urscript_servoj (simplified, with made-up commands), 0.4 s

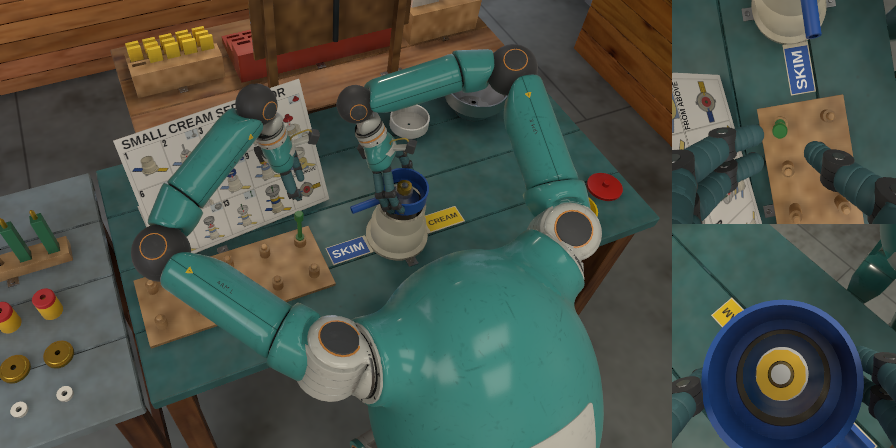R joints 135 50 -97 99 128 -102 -58, 397 -119 157, -37 -32 -87, -65 76 0, 97, tips 0 -59 146, 12 55 147, -12 55 147. L joints 112 60 -55 99 -69 98 -131, 477 94 208, -9 -24 -97, -94 35 0, 29, tips 0 24 145, 12 -23 146, -12 -22 146. Torso joints 392. Base. Camera -264 448 1174, 51 -31 -80, -50 -87 2
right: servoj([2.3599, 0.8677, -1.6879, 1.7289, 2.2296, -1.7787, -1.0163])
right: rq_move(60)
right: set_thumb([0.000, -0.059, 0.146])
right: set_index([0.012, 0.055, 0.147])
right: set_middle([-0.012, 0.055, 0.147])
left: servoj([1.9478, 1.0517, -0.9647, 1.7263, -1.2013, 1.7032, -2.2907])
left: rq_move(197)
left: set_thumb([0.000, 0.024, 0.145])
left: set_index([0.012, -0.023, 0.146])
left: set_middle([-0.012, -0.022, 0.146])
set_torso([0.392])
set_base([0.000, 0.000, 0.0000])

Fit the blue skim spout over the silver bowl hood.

right: servoj([2.3177, 0.8599, -1.6916, 1.7492, 2.1926, -1.7411, -1.0019])
right: rq_move(90)
right: set_thumb([0.000, -0.045, 0.146])
right: set_index([0.012, 0.043, 0.147])
right: set_middle([-0.012, 0.044, 0.147])
left: servoj([1.9472, 1.0521, -0.9645, 1.7268, -1.2013, 1.7023, -2.2908])
left: rq_move(194)
left: set_thumb([0.000, 0.025, 0.145])
left: set_middle([-0.012, -0.023, 0.147])
set_base([0.000, 0.000, -0.0003])
